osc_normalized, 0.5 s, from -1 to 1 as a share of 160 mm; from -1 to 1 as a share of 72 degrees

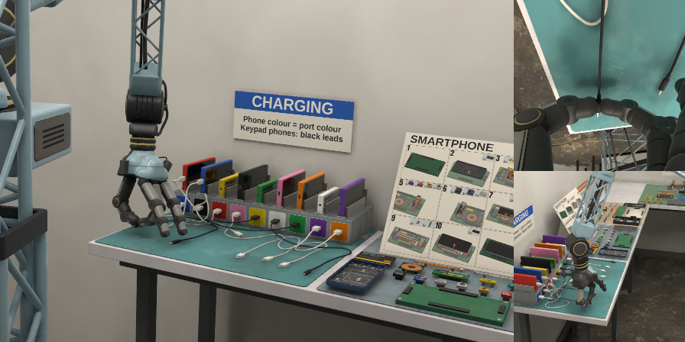R 635 -105 27, -15 -1 -99, -48 -88 7, 1, tips 0 -14 157, 30 107 170, 0 10 160, -30 109 169. Camera -938 -542 495, 97 10 -20, 12 -99 5

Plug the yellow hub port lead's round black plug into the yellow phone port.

[0.002, 0.000, 0.026, 0.005, 0.010, -0.001, 1.00, 0.000, 0.014, -0.010, 0.000, -0.053, 0.026, 0.000, -0.019, -0.010, 0.000, -0.059, 0.032]
